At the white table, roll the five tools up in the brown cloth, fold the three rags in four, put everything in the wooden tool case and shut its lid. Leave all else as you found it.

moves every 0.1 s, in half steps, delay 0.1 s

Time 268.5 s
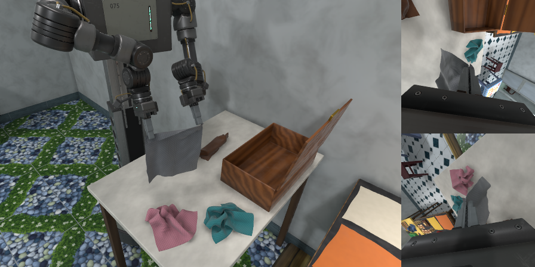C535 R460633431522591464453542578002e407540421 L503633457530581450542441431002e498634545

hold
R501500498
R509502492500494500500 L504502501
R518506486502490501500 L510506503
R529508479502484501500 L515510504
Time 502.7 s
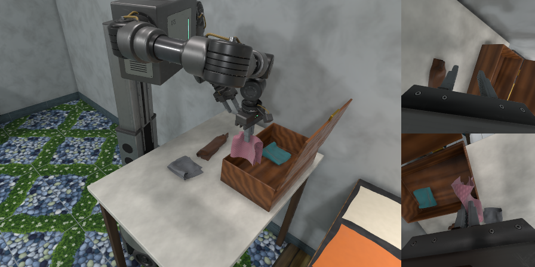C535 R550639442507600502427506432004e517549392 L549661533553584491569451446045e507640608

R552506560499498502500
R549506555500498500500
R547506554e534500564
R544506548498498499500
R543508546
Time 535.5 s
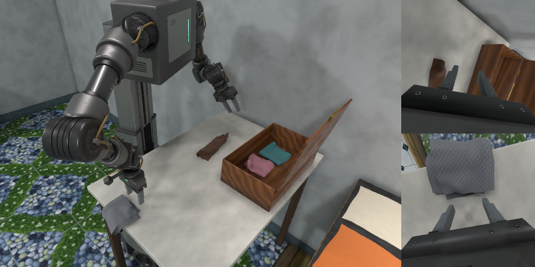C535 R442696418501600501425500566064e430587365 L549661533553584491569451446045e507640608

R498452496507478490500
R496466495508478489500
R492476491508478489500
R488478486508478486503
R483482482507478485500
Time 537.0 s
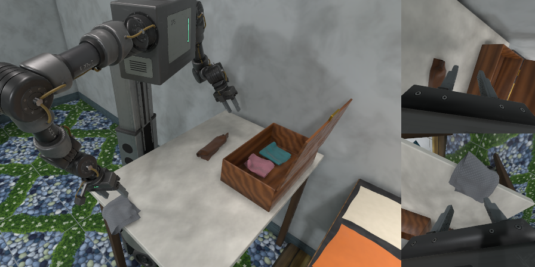C535 R429680405532591526405529514070e408558365 L549661533553584491569451446045e507640608

R482502481499476479503
R481504483499476479500
R482504481497476478500
R480506480495476476500
R482506481494474475500
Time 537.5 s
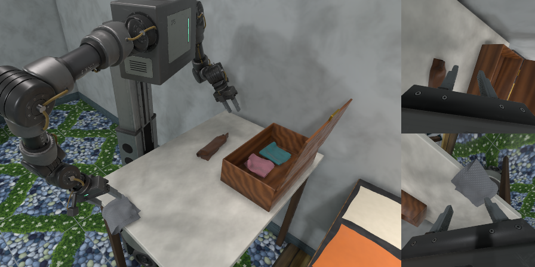C535 R425681400541585532411545494073e408561365 L549661533553584491569451446045e507640608

R482508481494474475500
R483508482495476476504e498538506
R485510483495476476500e497544508
R484510485495478476500e492546511
R488512486497478475500e493548515
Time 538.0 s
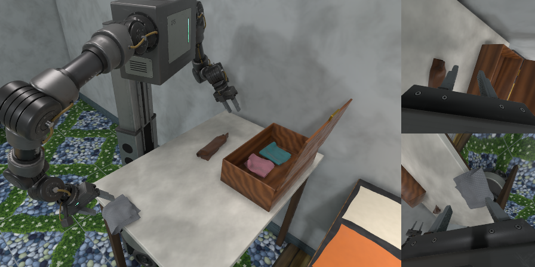C535 R420683396551577539426562474077e409569365 L549661533553584491569451446045e507640608

R487512487497480478500e492550517
R490512490500480480500
R492514491501482483504
R493518492502482484500
R495524494503484482506
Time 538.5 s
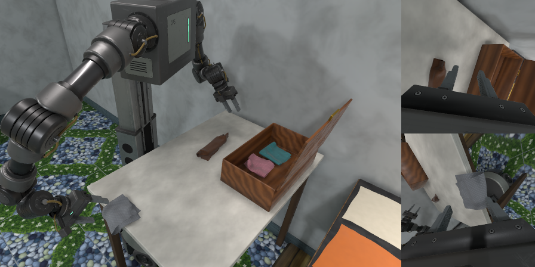C535 R417686393556568547443573462078e407581369 L549661533553584491569451446045e507640608

R498530496505484484500e469572547
R497532498507486485500e460574560
R500530497505486486500e459570564
R494526498504490491500e463566565
R495514496e477540543
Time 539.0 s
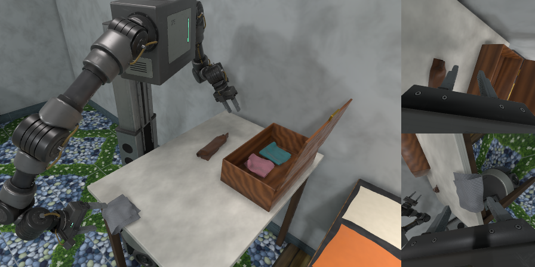C535 R417693392557558558459581459083e400599381 L549661533553584491569451446045e507640608

R497506498
hold
hold
hold
R502512501498500499505
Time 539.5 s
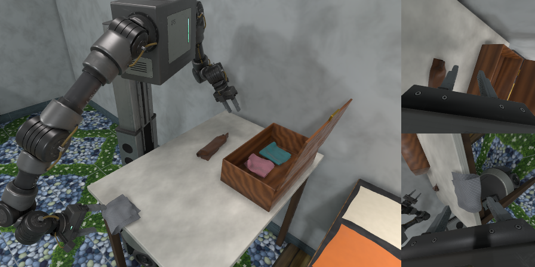C535 R416694392557557559460582459083e397604387 L549661533553584491569451446045e507640608

R504524505498498499508
R506532509
R505534506500500500506
R507534508500500500500
R509530512
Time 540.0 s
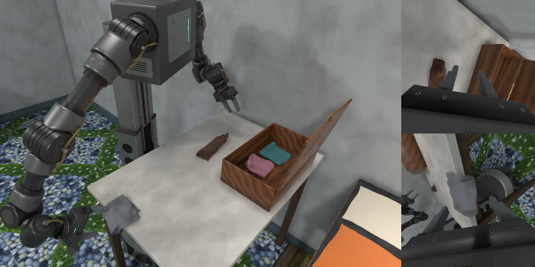C535 R417701393557557559460582459094e397609391 L549661533553584491569451446045e507640608

R515522514
R519516517e514502491
R521510521e520490477
R522506524e523482467
R523502525e527482465
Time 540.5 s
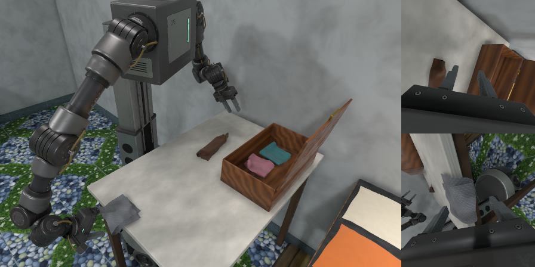C535 R421705397557557559461582459094e400612392 L549661533553584491569451446045e507640608

R523500525e531482469
R523500525
R522498524
R518500519
R512498514
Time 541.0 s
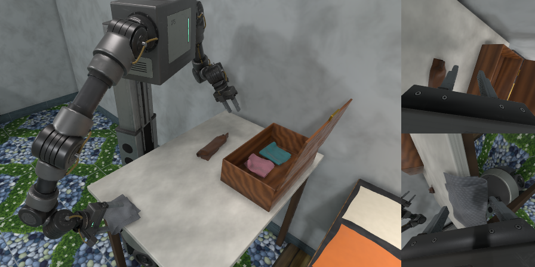C535 R427706403557557559461582459094e406608385 L549661533553584491569451446045e507640608

R507496508
R502490504500500500497
R503484500
R501478498
R498472499
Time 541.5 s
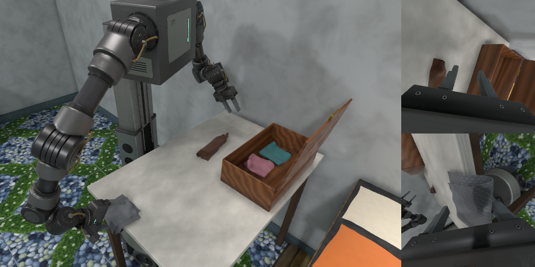C535 R428703404557557559460582458091e409605381 L549661533553584491569451446045e507640608

R498470499500500500496
R498470499
R498472499500500500496
R497474500
R498478499500500500496
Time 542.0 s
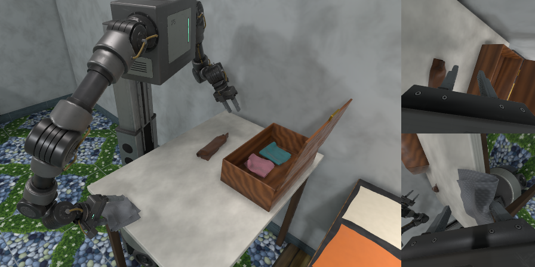C535 R428696404557558559460582458083e411598375 L549661533553584491569451446045e507640608

R498482499
R500484497
R502490501
R504496505500498500497
R507500508
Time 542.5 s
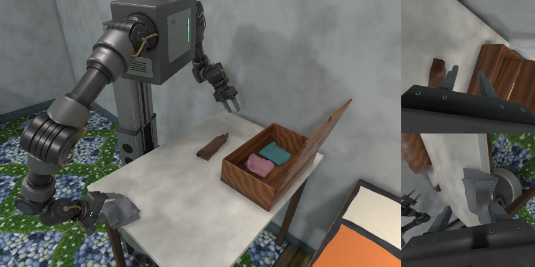C535 R428693404557558559460582458076e411593373 L549661533553584491569451446045e507640608

R510500510
R510500510
R508500509
R505500506
hold
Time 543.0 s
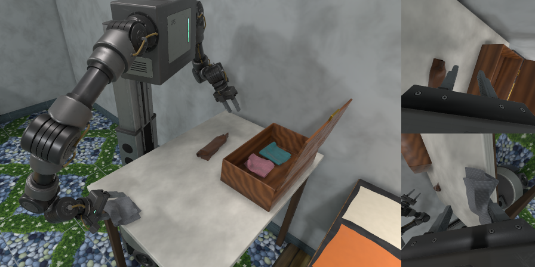C535 R430693406557558559460582458077e413592372 L549661533553584491569451446045e507640608

hold
hold
R498502499500502500491
R497504498500502500483
R495506496
R496508495500500500478
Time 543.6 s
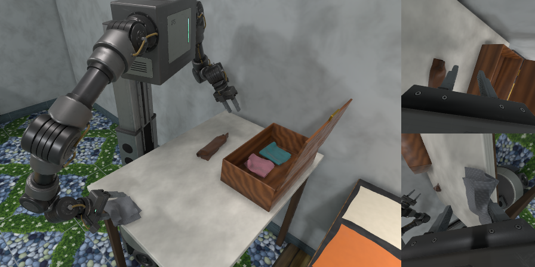C535 R430693406557558559460582458067e412593372 L549661533553584491569451446045e507640608

R496508495
R495508496502500501492
R495508496
R495508496500500500493
R495508494
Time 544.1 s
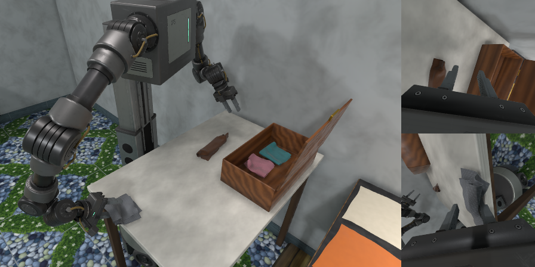C535 R429695405557557559460582459045e411595374 L549661533553584491569451446045e507640608

R494506495500500500492
R495506496
R495506496500500500492
R496508495
R495508496500500500492
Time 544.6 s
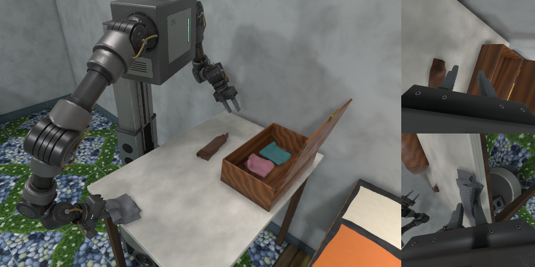C535 R427697404557558559460582459022e410598376 L549661533553584491569451446045e507640608

R496506495
R496504495500500500494
R496502495
R495502496500500500495
R495500496
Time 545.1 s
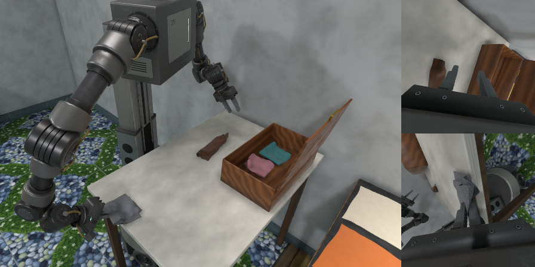C535 R426698402557557559460582459005e409600377 L549661533553584491569451446045e507640608

R497500498
hold
hold
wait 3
R504492501
R509484502497500500500
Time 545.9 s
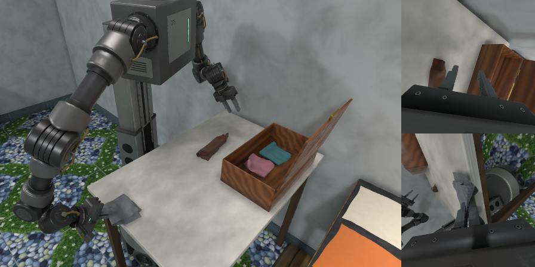C535 R426698402557558559460582459005e408600378 L549661533553584491569451446045e507640608

R510478503495500504500
R510474503496500505500
R512472504496500505500
R515470504496500505500
R515470504494500505500
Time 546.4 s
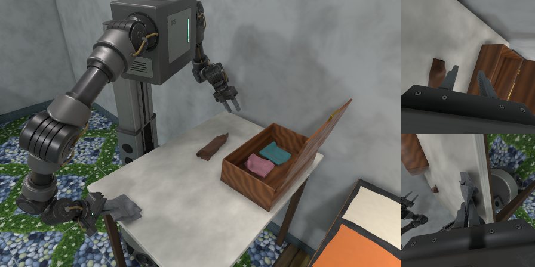C535 R429693403555561557458579456005e412591371 L549661533553584491569451446045e507640608

R515470504494500505500e500442477
R518472503495500506500e493442482
R523470503496500505500
R528468499496500505500
R532466497494500505500
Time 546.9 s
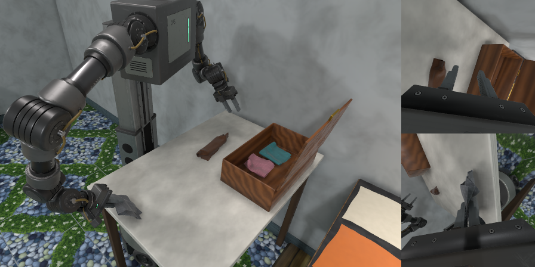C535 R433686403553566554454575453005e412577366 L549661533553584491569451446045e507640608

R534466495494502505500
R536464495494502505500
R538464494494502505500
R538464494494502505500
R535468494495502506500
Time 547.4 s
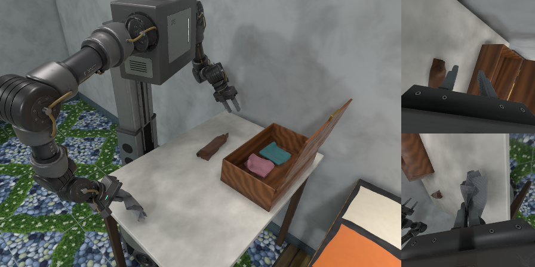C535 R442677402550571549450570449005e411564364 L549661533553584491569451446045e507640608

R536468492495502506500
R536470492495502506500
R532474494495502504500
R525478497496502502500
R518482496498500503500
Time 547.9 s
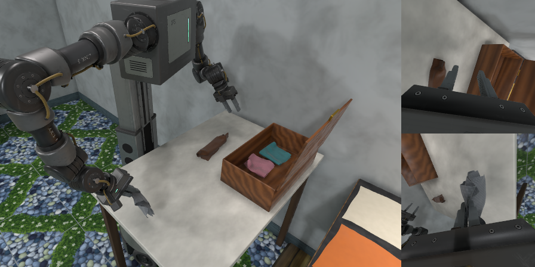C535 R450670400548575545446566447005e408554364 L549661533553584491569451446045e507640608

R511490498498500503500
R506496499
hold
hold
hold
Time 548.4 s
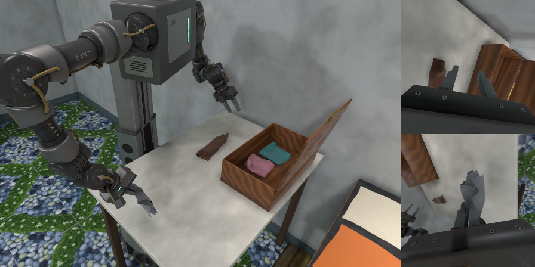C535 R452668400547577544445564447005e407552365 L549661533553584491569451446045e507640608

hold
hold
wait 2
R502498501
R519488502
R539476502
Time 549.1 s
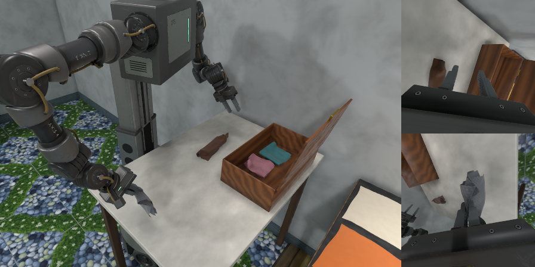C535 R452668400547577544445564447005e407552365 L549661533553584491569451446045e507640608

R557466501
R566462503
R573458503
R576456503502500501500
R579454502
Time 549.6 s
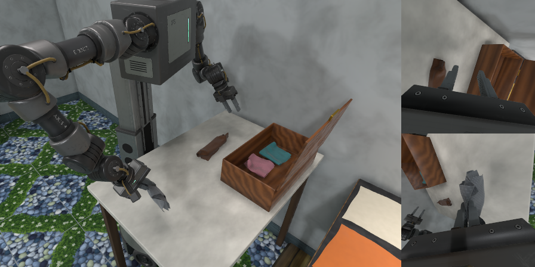C535 R466661401547577544445564447005e407549365 L549661533553584491569451446045e507640608

R581454506
R580458508
R582460512
R576464515
R575468520
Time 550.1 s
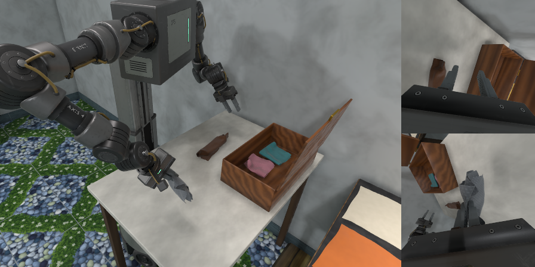C535 R487649402546577545445564447005e410552363 L549661533553584491569451446045e507640608

R573472526502498501500
R573476530
R575478534
R576480535
R578480539
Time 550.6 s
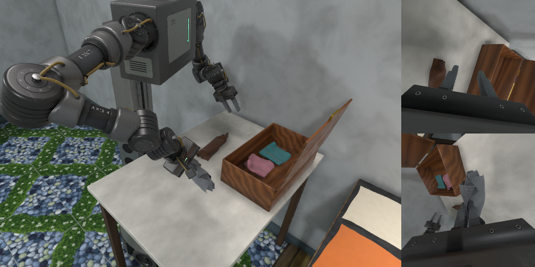C535 R503643408546576545445564447005e419560361 L549661533553584491569451446045e507640608

R577482544500498500500
R575484547e582540495
R574486549e585534497
R570490551
R566494553
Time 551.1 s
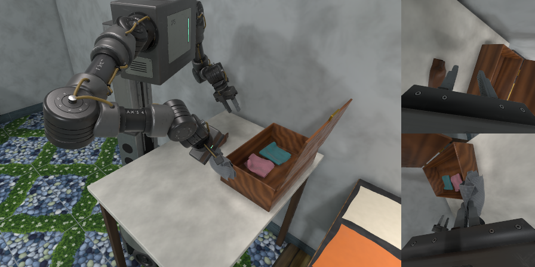C535 R524639420545576546445564447005e442572359 L549661533553584491569451446045e507640608

R563498553
R560500556498498499500
R559504558
R558506559
R559508558
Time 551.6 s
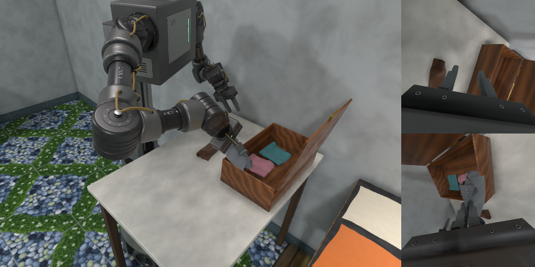C535 R538639432545577546446564446005e458578362 L549661533553584491569451446045e507640608

R554510554498498499500
R550514550
R542514547
R538516542
R535520537
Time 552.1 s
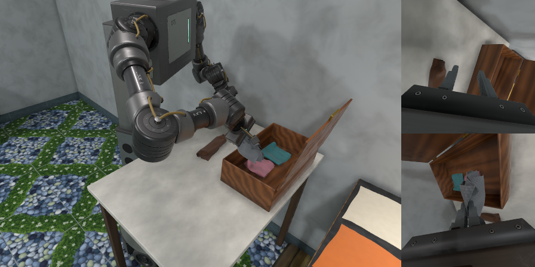C535 R552642446545577546447564445005e478586371 L549661533553584491569451446045e507640608

R532528534e539518528
R530534533
R528538529
R525540527
R520540523
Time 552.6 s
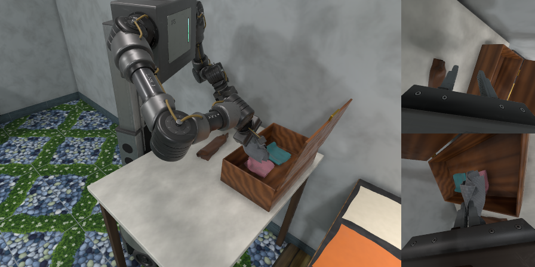C535 R559649453545577546447564445005e485591376 L549661533553584491569451446045e507640608

R517538518
R512538514
R510536510
R507538508
R505538506
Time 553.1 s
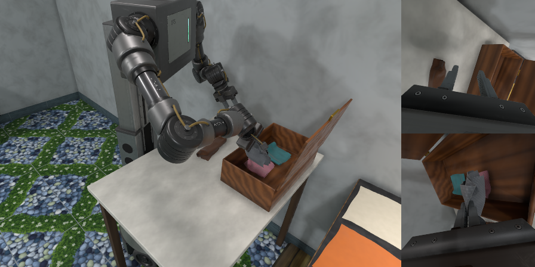C535 R563659458545577546447564445005e489598382 L549661533553584491569451446045e507640608

R504532505
R502526504
R502518501
R502514501
hold
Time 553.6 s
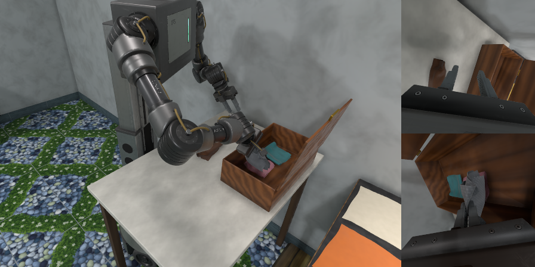C535 R564666459545577546447564445005e488601384 L549661533553584491569451446045e507640608

hold
hold
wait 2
R502502501
R505504504
R507506508
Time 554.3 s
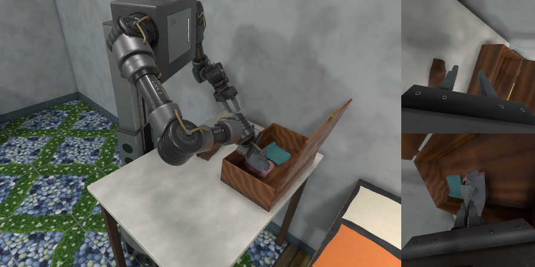C535 R564667459545576546447564445005e488602385 L549661533553584491569451446045e507640608

R508506509
R508506509
R507506508
R508506506
R508508506
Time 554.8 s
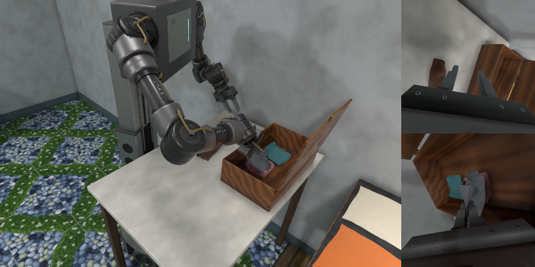C535 R566668461545576546447564445005e490603387 L549661533553584491569451446045e507640608

R508508506
R505510506502500501500
R502510504
R500510500
R498510499
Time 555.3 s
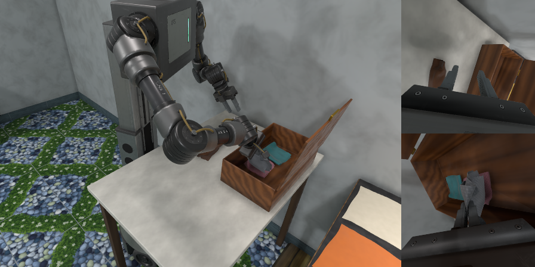C535 R568671462545576547447565445005e491604388 L549661533553584491569451446045e507640608

R500512497
R497512498
R495512496
R494510495
R493510492
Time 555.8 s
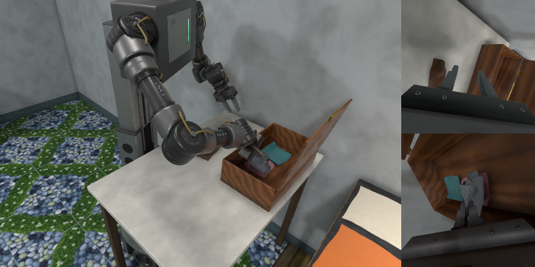C535 R567674462545576547447565445005e490606389 L549661533553584491569451446045e507640608

R493508492
R493506492
R493504492
R493504492
R492506491
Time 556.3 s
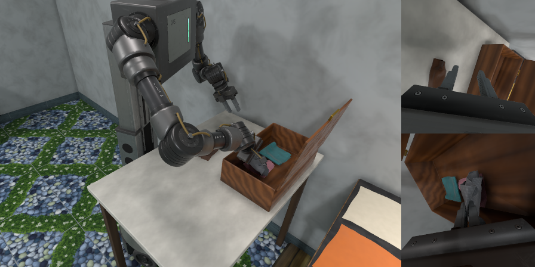C535 R566675460545576547447565445005e488606388 L549661533553584491569451446045e507640608

R490506493
R490508493
R492508491499500502500
R492508491498500503500
R492506491496500502500
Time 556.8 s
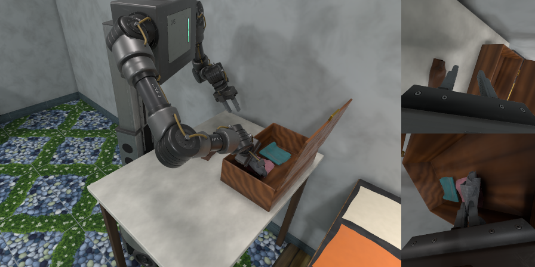C535 R563677458544577546446564445005e486607387 L549661533553584491569451446045e507640608

R492506491495500504500
R492508491494500505500
R492508491492500507500
R492508491492500507500
R492508491494500508500
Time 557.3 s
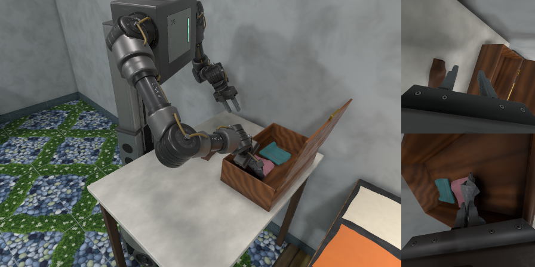C535 R561679455541581542444559442005e487606386 L549661533553584491569451446045e507640608

R492510491493500510500
R490510493490500510500
R492510494490500510500
R493510492490500510500
R492512491490500510500
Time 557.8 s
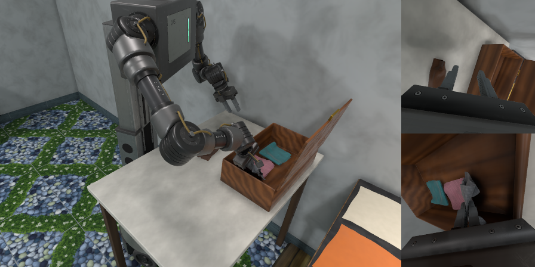C535 R559681454536586537440552439005e490605387 L549661533553584491569451446045e507640608

R492512491487500510500
R492514491486500512500
R493512492486500512500
R493512492487500513500
R493512492487500513500
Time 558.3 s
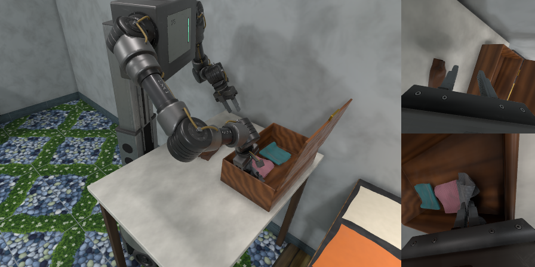C535 R558684452528592529436540434005e495603390 L549661533553584491569451446045e507640608

R493514492487500513500
R492512494486500512500
R495512494487500510500
R494512495489500512500
R495514494489500512500
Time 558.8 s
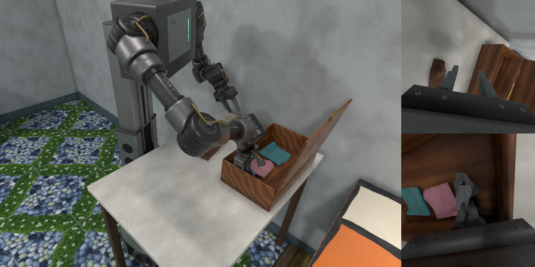C535 R556687450518596519433526431005e502602395 L549661533553584491569451446045e507640608

R493512492487500513500
R495512494486500512500
R494512495486500512500
R495512496487500513500
R495510496489500512500
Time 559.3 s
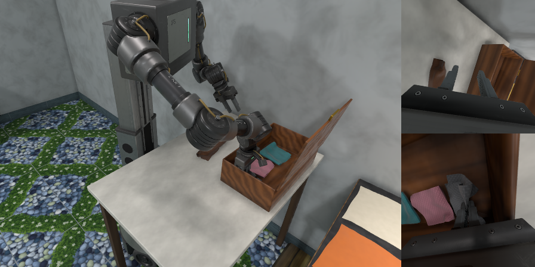C535 R555690448508599509431512429005e508601402 L549661533553584491569451446045e507640608

hold
R498502499
hold
hold
hold
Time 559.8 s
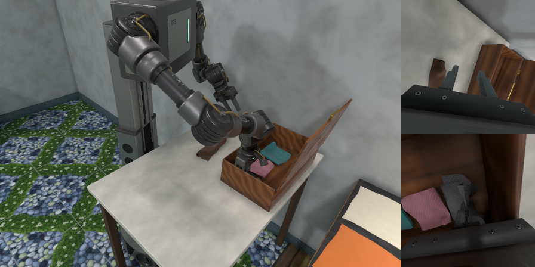C535 R554692448503600504430505428005e511601406 L549661533553584491569451446045e507640608

R498500499499500502510
hold
R498500499496500502500
R497500498495500504514
R497500498495498504500
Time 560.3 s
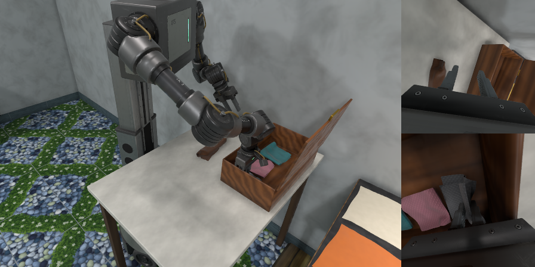C535 R554692448502600503430504428021e512601407 L549661533553584491569451446045e507640608

R497500498495498504500
R497502498494500505500
R495502496492502507500e517490518
R494502495494500508500
R495500496494500508500e519486517
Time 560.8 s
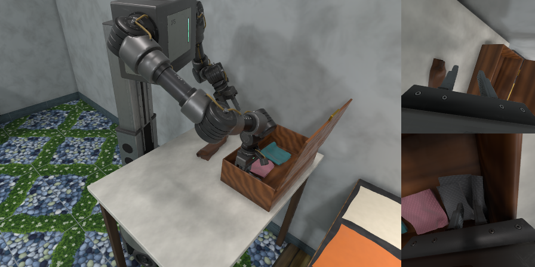C535 R553692447499600498430498428022e514600409 L549661533553584491569451446045e507640608

R496498495494500505500e516486512
R496496495495500504500e514484508
R495496496e510486503
R498492496499500502500e508484499
R497488498e508482496
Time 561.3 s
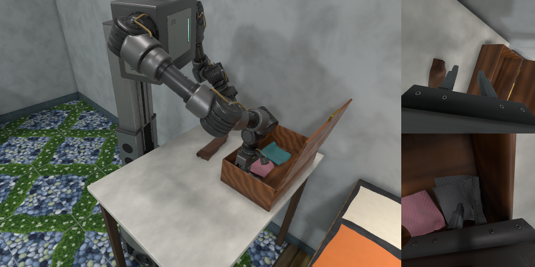C535 R552692446494600494431492428022e518597412 L549661533553584491569451446045e507640608

R498484499e508480493
R498480499e509478492
R500478500e508480493
R501474498e509472492
R500474500e507470490
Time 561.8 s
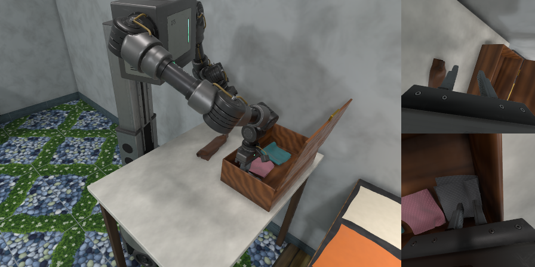C535 R552688445494600493431491428022e519592410 L549661533553584491569451446045e507640608

R500470500501500498500e510466490
R500466503e510458487
R502456504504500498500e513452487
R504452505505500496500e509448482
R505452504506500495500e503454477
